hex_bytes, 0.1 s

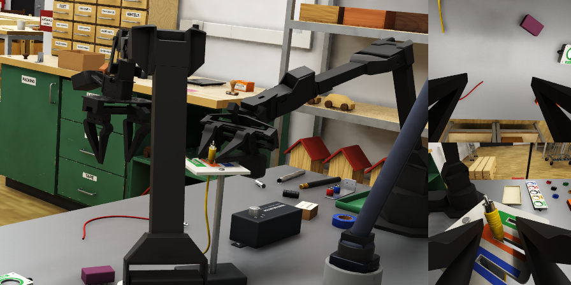R 18 268 1196, -52 39 -76, -83 -1 56, 33. L -153 289 1234, -7 100 -5, -59 -9 -80, 66. Camera 479, 2 20 98, 100 -9 0

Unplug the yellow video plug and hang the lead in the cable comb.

7FA8008008008008007E4800800800800800800000
